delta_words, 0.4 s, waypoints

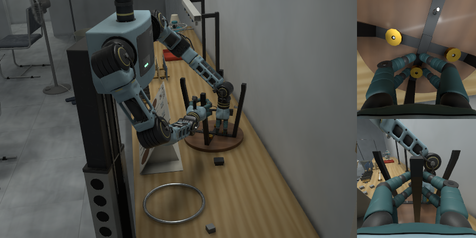R 69 775 1642, 36 0 93, 93 0 -36, 15, tips 19 -15 130, 19 16 130, -19 16 130, -19 -15 130. L 157 981 1760, -9 100 0, 9 0 100, 5, tips 19 13 128, 19 -9 128, -19 -18 130, -19 19 131. Base. Camera 1025, -2 46 89, 100 5 0

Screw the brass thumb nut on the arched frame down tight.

R left 1 tipaway 0 close 15t500507498i500483493m500483493r500516493 L right 10 away 15 cw 61 close 5t500497500i500504499m500514495r500486495 B500500500
